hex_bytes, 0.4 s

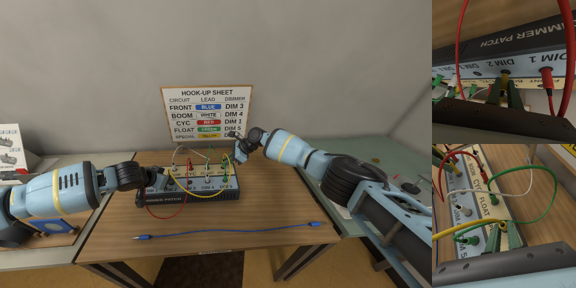R 44 490 508, -63 77 9, 13 -1 99, 15. L -201 492 405, 28 77 57, -90 0 44, 15. Base. Camera 602, 0 60 80, 100 0 0

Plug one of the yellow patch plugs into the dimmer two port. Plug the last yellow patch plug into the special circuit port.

7CC801842800800800FFF8397FC839800800800FF0800800800
